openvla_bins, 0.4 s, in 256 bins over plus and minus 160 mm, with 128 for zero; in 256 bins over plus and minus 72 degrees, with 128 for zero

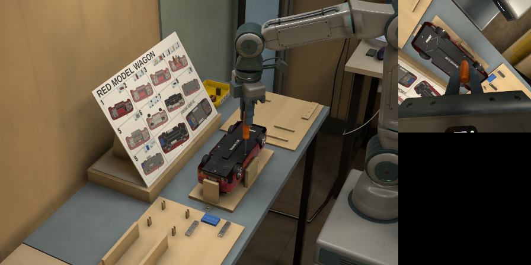R 125 -38 1397, 1 82 57, 34 53 -78, 17. Camera 983, -2 -82 -57

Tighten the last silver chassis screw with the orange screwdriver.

128 126 126 127 73 90 0
